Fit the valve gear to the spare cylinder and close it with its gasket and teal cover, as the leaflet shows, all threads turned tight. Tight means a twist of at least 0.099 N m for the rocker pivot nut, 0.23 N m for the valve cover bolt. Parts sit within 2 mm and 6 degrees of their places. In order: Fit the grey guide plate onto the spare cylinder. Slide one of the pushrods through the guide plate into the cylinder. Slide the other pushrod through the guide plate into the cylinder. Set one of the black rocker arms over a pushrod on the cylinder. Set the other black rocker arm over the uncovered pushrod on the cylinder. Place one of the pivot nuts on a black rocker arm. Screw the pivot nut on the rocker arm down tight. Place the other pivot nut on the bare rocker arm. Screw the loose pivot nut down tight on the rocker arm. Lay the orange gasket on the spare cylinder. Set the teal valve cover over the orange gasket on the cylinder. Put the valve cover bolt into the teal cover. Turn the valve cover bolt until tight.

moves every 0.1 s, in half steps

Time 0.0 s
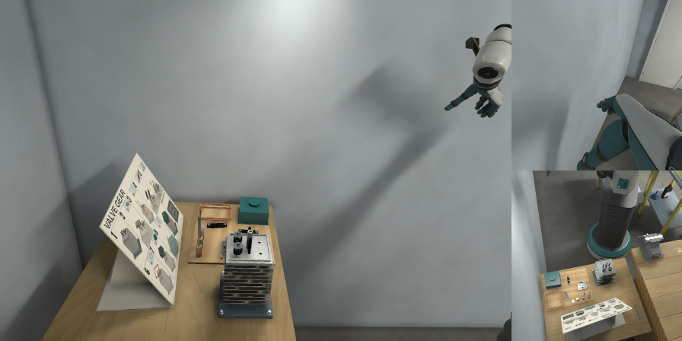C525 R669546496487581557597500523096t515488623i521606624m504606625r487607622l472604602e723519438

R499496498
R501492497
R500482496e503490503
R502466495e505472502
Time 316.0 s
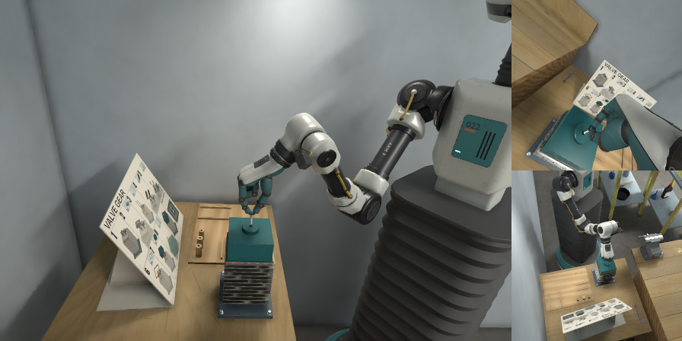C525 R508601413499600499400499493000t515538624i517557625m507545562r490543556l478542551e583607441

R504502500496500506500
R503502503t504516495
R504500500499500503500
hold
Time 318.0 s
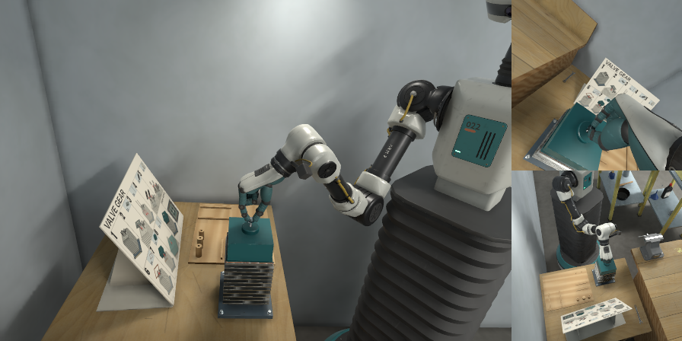C525 R508607414497600497400496493000t516538625i517557625m507545562r490543556l478542551e587611445

R504504499
R504506499
R502506499
R502506499
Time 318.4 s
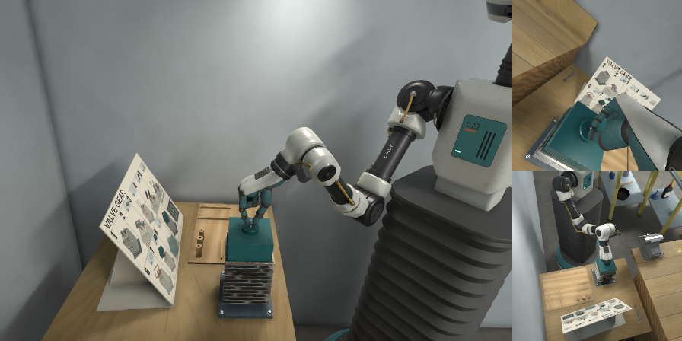C525 R508608414497600497400496493000t515538624i517557625m507545562r490543556l478542551e588611445

R502504499
hold
R503496501
hold
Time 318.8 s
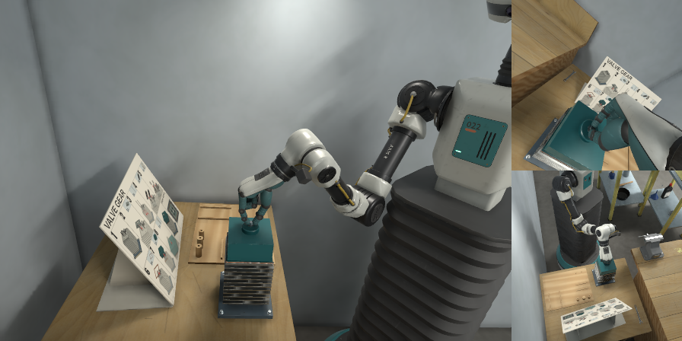C525 R508609414497600497400496493000t516538624i517557625m507545562r490543556l478542551e588612446

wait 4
Rt501509497i501491497m500500501r500500501l500500501
Rt500498500i500502500m500500502
Rt499495500i501505500m500500503r500499502l500499502
Rt496497500i503503500r500499502
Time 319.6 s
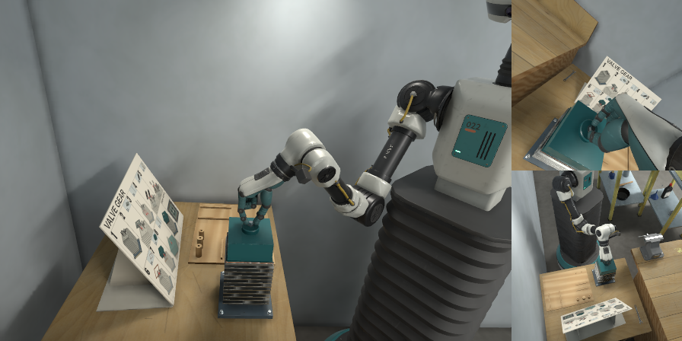C525 R508609414497600497400496493003t515534625i517560625m507545565r490542558l478541552e588612446

Rt493500500i507500500m500500502r500499502l501499502
Rt491504500i509497500m500499502r500500502
Rt492505500i507495500
Rt499507499i502494499r500500501l500500501
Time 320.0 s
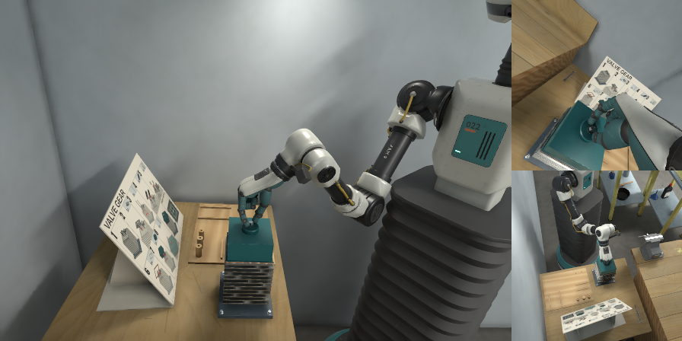C525 R508609414497600497400496493000t505538625i527557625m507544567r490542560l478541554e588612446

Rt506509499i497491498m500500501r500500501l500500501
Rt510511498i494488496
Rt510507499i495491497m500500501r500500501
Rt510506499i496492497l500500501
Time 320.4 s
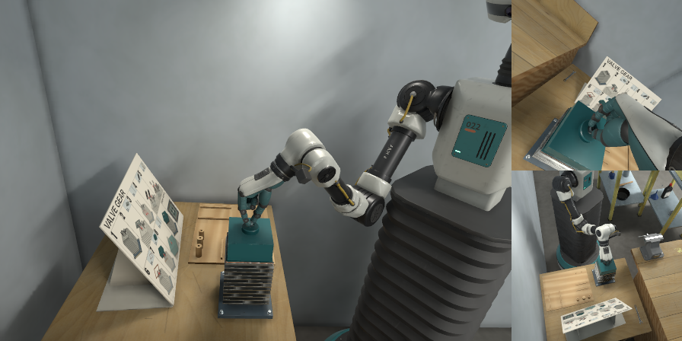C525 R508609414496600497400496493000t509541625i523555625m507544568r490542561l478541555e588611445

Rt510507498m500500501
Rt510508497i497491496
Rt510510496i497490495
Ri497489495
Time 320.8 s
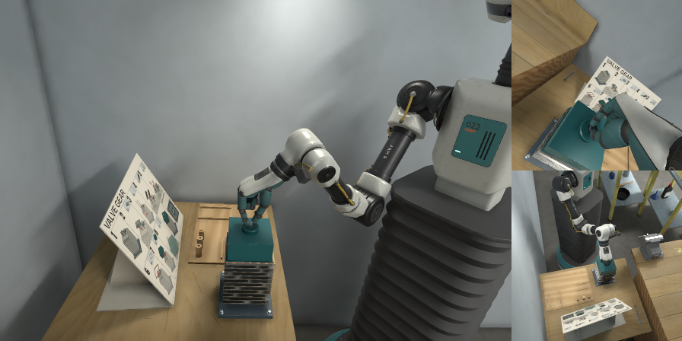C525 R508609414497600497400496493000t512539625i521556625m507544569r490542561l478541555e588611446

Rt508512496
Ri498488495r500500501
Rt507513495
Rt505500500i498500500
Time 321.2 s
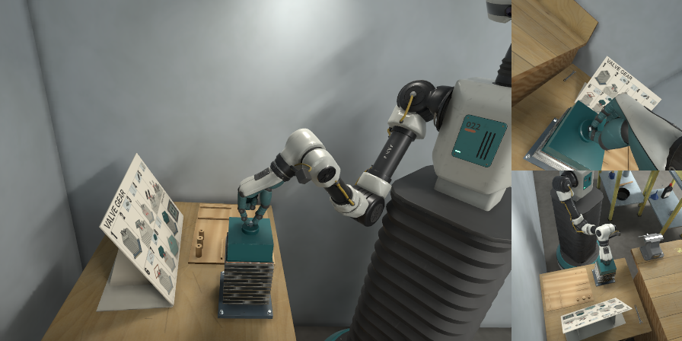C525 R508609414497600497400496493000t514538625i516557625m507544569r490542562l478541556e588612446

Rt504497500i499503500
Rt503496500i499504500
R502498499t500497500i501503500
Rt494499500i505501500
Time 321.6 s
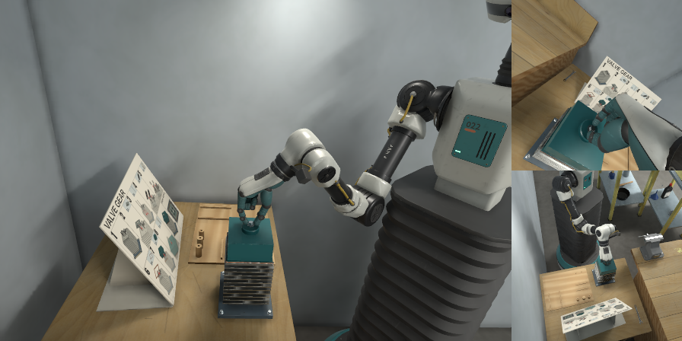C525 R508609414497600497400496493004t517533625i517561625m507544569r490542562l478541556e588612446

Rt489503500i509498500
Rt489505500i509495500
Rt495507499i506494499
Rt503509499i500492499
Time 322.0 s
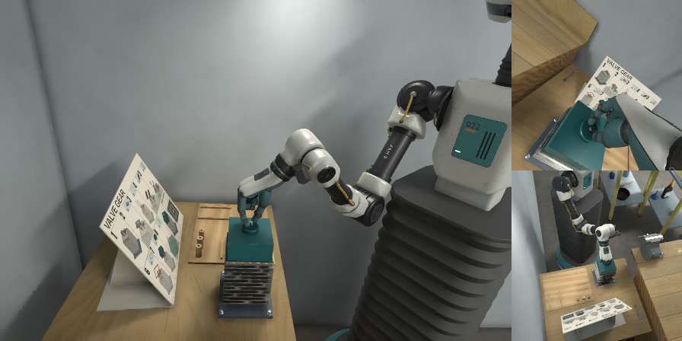C525 R508609414497600497400496493000t506539625i527556625m507544569r490542562l478541556e588612446

Rt509511498i495489497
Rt510511498i494488496
Rt510506499i495492497
hold
